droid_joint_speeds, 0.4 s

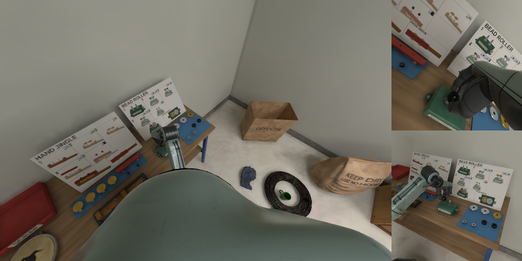R joints -5 4 118 16 -88 -25, 547 115 100, 1 -2 -100, 83 56 0, 25, tips 20 30 149, 32 75 150, 9 75 149, -14 52 67. Torso joints 679. Camera 100 -15 841, 55 -12 -82, -21 -98 0

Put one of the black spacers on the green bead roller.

[0.00, -0.06, -0.13, 0.00, 0.18, -0.05, 0.91, 0.002, -0.001, -0.001, 0.000, 0.000, 0.000, 0.000, 0.000, 0.000, 0.000, 0.000, 0.000, 0.000]
